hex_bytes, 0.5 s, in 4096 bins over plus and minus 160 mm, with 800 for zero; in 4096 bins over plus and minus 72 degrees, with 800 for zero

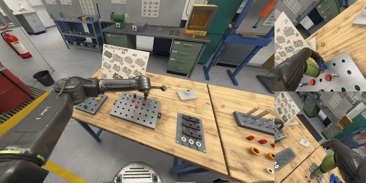R 463 94 216, 0 100 0, -2 0 100, 96, tips 15 -12 123, 21 106 124, 4 106 125, -13 107 122, -28 104 102. L 59 496 435, -1 100 -1, -16 -1 -99, 10, tips 16 -34 125, 25 -58 125, 6 -61 126, -11 -43 55, -22 -42 51. Base. Head -1 46. Camera 569, 0 72 69, 100 0 0

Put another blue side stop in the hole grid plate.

8008008008008008000008008008008008008008008008008008008008008008007FD7FE84B800800800FFF800800800800800800800800800800800800800800800800800800800800
